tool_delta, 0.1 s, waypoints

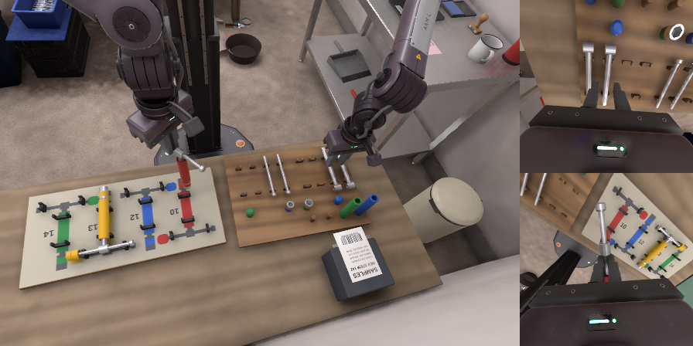R -128 512 334, 0 100 0, -58 0 -81, 7. L 281 649 407, 0 100 0, -98 0 -21, 26. Base. Camera 1522, 10 87 48, 99 -11 0

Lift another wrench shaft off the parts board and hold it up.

R495503499500500479493 L500501499499500500500 B500500500
